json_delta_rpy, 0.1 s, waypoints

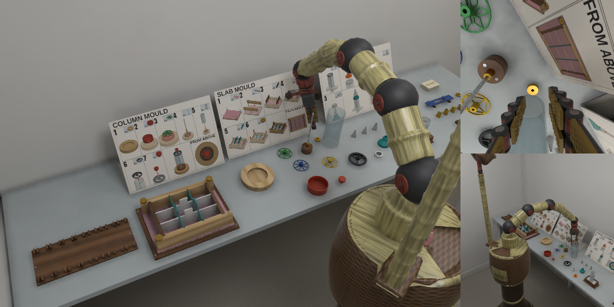R 588 -465 100, -23 -16 -96, 60 -80 -1, 35. Base. Camera -60 899 1317, 46 -56 -69, -77 -64 0

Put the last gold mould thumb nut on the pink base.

{"arm": {"position": {"x": -4.0, "y": -2.9, "z": -4.4}, "rotation": {"roll": -0.5, "pitch": -0.6, "yaw": 0.0}}, "base": {"forward": -0.4, "left": -0.7, "turn_left": 0.0}}
